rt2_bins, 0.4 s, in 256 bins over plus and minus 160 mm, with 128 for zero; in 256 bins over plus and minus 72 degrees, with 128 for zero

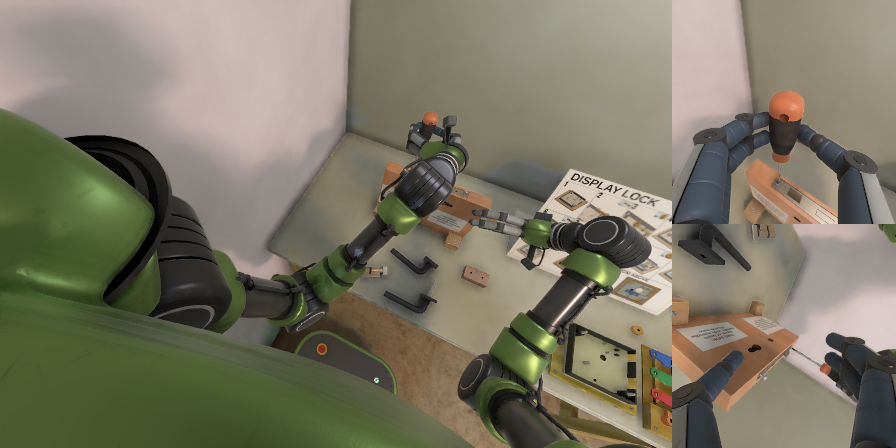R 546 -138 233, 6 91 -41, -47 39 79, 90, tips 0 -54 145, 12 53 147, -12 53 146. L 631 67 365, 83 47 -30, 49 -87 -1, 25, tips 0 21 144, 12 -21 146, -12 -21 146. Base. Camera 90 28 825, 43 22 -88, 46 -89 0

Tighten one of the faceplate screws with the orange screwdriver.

0 128 128 128 128 128 128 74 128 128 128 128 128 128 128 128 128 128 131 128 128 128 78 234 128 128 128 128 128 128 128 128 128 128 128 128
